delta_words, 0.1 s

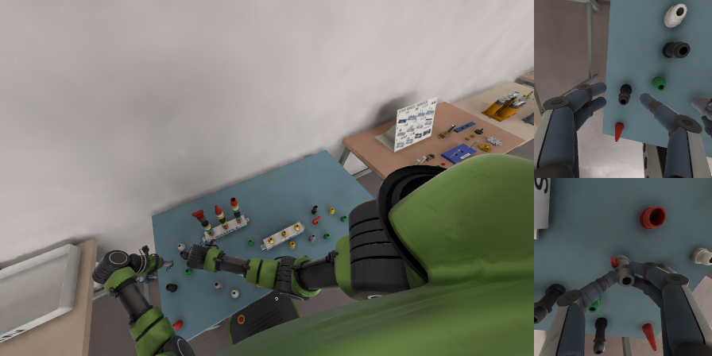R -277 918 194, 10 99 -8, 78 -13 -61, 13, tips 0 -14 143, 12 15 146, -12 16 146. L -457 853 141, -11 99 -7, 87 13 48, 46, tips 0 32 145, 12 -31 147, -12 -31 147. Base. Camera 1788, 0 79 61, 100 0 0

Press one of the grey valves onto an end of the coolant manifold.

R right 26 up 29 away 11 cw 12 close 13t500520491i500481492m500479492 L right 0 tipaway 0 open 1t500500500i500500500m500500500 B500500500
